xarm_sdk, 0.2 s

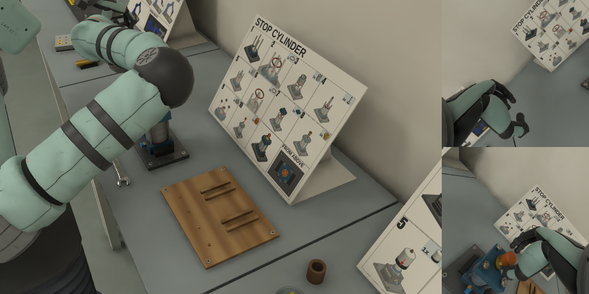R 464 100 165, 5 3 -100, 100 0 5, 36, tips 13 14 105, 20 63 106, 5 63 106. L 469 334 217, 0 0 -100, -100 -5 0, 13, tips 14 -21 91, 14 -57 91, 5 -36 62. Camera 221 -711 687, 36 68 -64, 88 -47 0
right.set_servo_cartesian([464.2, 99.7, 164.7, 177.3, -1.6, 90.0])
right.set_gripper_position(378)
right.move_thumb(13.0, 14.3, 104.5)
right.move_index(20.5, 62.8, 105.6)
right.move_middle(5.0, 62.6, 105.6)
left.set_servo_cartesian([468.7, 334.3, 216.8, -179.9, -0.1, -87.2])
left.set_gripper_position(139)
left.move_thumb(14.4, -21.0, 90.9)
left.move_index(14.5, -57.4, 91.4)
left.move_middle(5.2, -36.3, 62.4)

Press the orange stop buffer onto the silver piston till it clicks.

right.set_gripper_position(383)
right.move_thumb(13.2, 14.4, 104.5)
right.move_index(19.6, 63.9, 105.1)
right.move_middle(4.9, 64.2, 105.5)
left.set_servo_cartesian([468.9, 334.2, 216.7, -179.9, -0.1, -87.2])
left.set_gripper_position(141)
left.move_thumb(14.4, -21.0, 90.8)
left.move_index(14.7, -57.3, 91.3)
left.move_middle(5.2, -36.3, 62.5)
